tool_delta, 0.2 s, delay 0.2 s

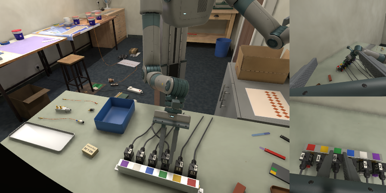R 54 534 366, -20 75 -62, -95 0 31, 27. L 523 146 571, -84 22 -50, -51 -2 86, 128. Camera 1487, -2 58 82, 100 4 0

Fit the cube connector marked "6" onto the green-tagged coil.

R499500502500500500473 L500500500
